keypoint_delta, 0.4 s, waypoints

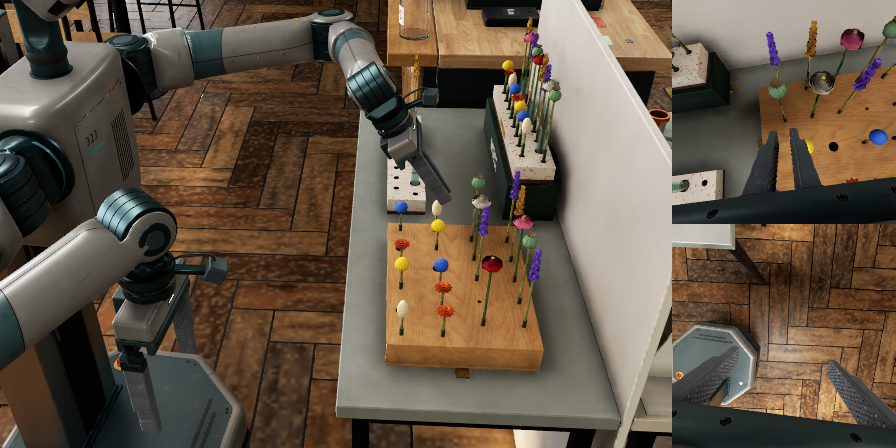R -231 740 671, 0 100 0, -17 0 -99, 128. L 195 769 1167, 54 84 -3, -7 0 -100, 17. Base. Camera 926, -1 58 81, 100 1 0

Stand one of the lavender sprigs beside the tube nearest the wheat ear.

R500500500 L520540382501499499501500499 B500500500
